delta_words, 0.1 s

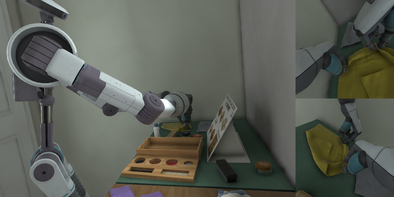R 232 453 1402, 0 100 0, 33 0 94, 0, tips 21 48 152, 25 67 154, 9 56 79. L 224 455 1549, 0 100 0, -100 0 -2, 0, tips 23 -54 151, 24 -74 154, 8 -56 78. Base. Camera 475, -2 15 99, 99 13 0

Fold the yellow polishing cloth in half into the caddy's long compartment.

R left 2 up 27 away 2 tipaway 0t501509497i502491496m500500500 L left 3 up 19 tipaway 0t500497499i501507498m500500500 B500500500
